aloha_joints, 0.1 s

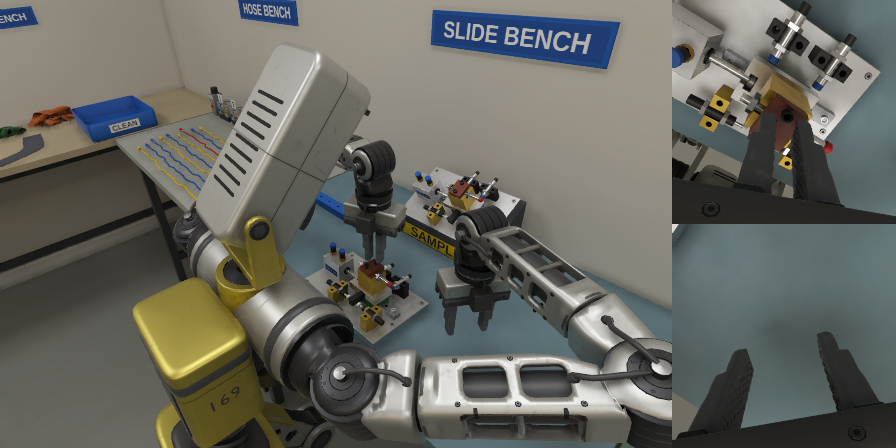R joints 112 53 -98 126 -74 90 14, 340 -180 87, 0 0 -100, 85 -53 0, 50. L joints 110 23 -84 114 -67 94 -67, 315 32 137, -1 0 -100, 34 -94 0, 14. Torso joints 323. Base. Camera -136 -461 659, 49 67 -55, 78 -62 -6
[1.920, 0.399, -1.470, 1.994, -1.172, 1.646, -1.171, 0.12, 1.951, 0.927, -1.702, 2.195, -1.285, 1.578, 0.240, 0.46, 0.323, 0.000, 0.000, 0.000]

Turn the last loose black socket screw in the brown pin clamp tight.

[1.996, 0.406, -1.540, 2.006, -1.129, 1.579, -0.658, 0.12, 1.953, 0.927, -1.701, 2.194, -1.283, 1.580, 0.240, 0.46, 0.323, 0.000, 0.000, 0.000]
